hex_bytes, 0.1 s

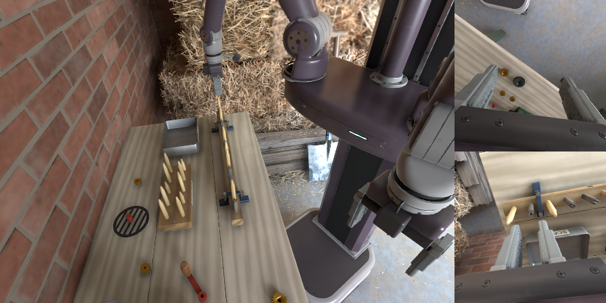R -81 493 932, 0 100 0, 11 0 -99, 27. L 226 409 207, 0 100 0, 56 0 -83, 94. Base. Camera 684, -6 67 74, 100 9 0

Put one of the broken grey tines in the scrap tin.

7F980583C800800800B6C800800800800800800000800800800
